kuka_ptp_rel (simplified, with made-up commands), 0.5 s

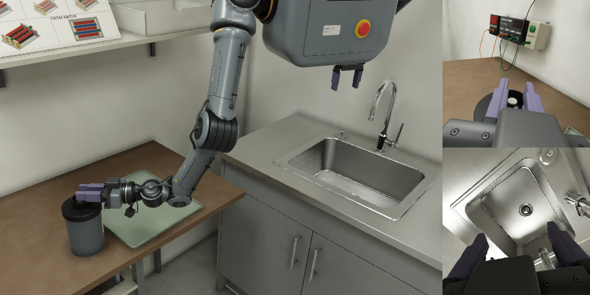R joints -45 120 9 129 -46 -6 141, 314 -379 371, 0 0 -100, 0 -100 0, 94. L joints -32 16 5 63 67 5 60, 116 676 206, 35 94 -1, 94 -35 0, 26. Torso joints 762. Base. Camera -919 668 888, 81 -34 -47, -36 -93 4

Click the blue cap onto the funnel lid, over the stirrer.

R: PTP_REL {A1 0.13, A2 0.02, A3 0.02, A4 0.04, A5 -0.07, A6 0.09, A7 0.05}
L: PTP_REL {A1 -8.66, A2 0.71, A3 -1.99, A4 21.68, A5 -2.57, A6 -14.72, A7 -10.77}
L: GRIP(75.9)
